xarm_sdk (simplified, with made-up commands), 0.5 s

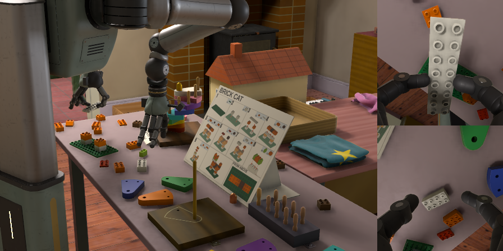R 362 -74 131, -1 -1 -100, -96 -28 1, 53, tips 0 -36 145, 23 100 132, 0 34 146, -23 100 132. L 470 363 130, -1 -1 -100, 32 -95 1, 25, tips 0 24 129, 23 -87 140, 0 -19 130, -23 -87 141. Base. Camera -931 -1216 757, 74 58 -32, 62 -79 -1
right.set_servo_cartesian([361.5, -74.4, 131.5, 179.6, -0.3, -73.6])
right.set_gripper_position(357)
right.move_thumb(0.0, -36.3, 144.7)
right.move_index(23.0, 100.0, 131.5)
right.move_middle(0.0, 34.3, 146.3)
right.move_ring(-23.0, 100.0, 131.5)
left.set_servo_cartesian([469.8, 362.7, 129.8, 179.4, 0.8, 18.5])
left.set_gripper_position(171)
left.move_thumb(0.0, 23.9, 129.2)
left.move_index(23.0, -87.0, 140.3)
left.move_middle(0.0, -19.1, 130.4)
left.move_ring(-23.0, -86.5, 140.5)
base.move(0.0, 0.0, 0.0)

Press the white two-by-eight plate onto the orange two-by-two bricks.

right.set_servo_cartesian([361.2, -74.6, 131.6, 179.6, -0.3, -73.6])
right.set_gripper_position(364)
right.move_thumb(0.0, -36.7, 144.7)
right.move_index(23.0, 103.4, 128.2)
right.move_middle(0.0, 34.7, 146.4)
right.move_ring(-23.0, 103.4, 128.2)
left.set_servo_cartesian([412.1, 306.2, 109.6, 179.7, 0.9, 52.4])
left.set_gripper_position(70)
left.move_thumb(0.0, 21.2, 128.4)
left.move_index(23.0, -87.2, 140.3)
left.move_middle(0.0, -15.4, 129.1)
left.move_ring(-23.0, -86.2, 140.7)
base.move(0.0, 0.2, 0.0)
